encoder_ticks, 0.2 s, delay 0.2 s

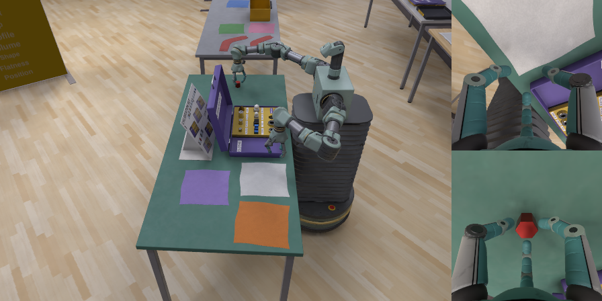R joints 99 46 -113 47 -104 100 27, 591 -495 47, 0 1 -100, -51 86 1, 47, tips 0 -32 146, 27 15 146, -27 16 146. L joints 115 79 -99 125 -120 124 3, 344 391 131, 0 0 -100, 100 -1 0, 59, tips 0 37 147, 33 -19 146, -33 -19 146. Torso joints 253. Base. Camera 485 1786 1354, 7 -75 -66, -100 -7 -4
3180,2570,762,2579,860,3184,2354,47,0,-32,146,27,15,146,-27,16,146,3356,2949,919,3472,677,3455,2082,59,0,37,147,33,-19,146,-33,-19,146,253,0,0,2048

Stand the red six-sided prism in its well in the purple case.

3163,2571,769,2581,864,3166,2364,51,0,-34,146,30,17,146,-29,17,146,3356,2949,919,3472,677,3455,2082,60,0,38,147,33,-19,146,-33,-19,146,253,0,0,2048
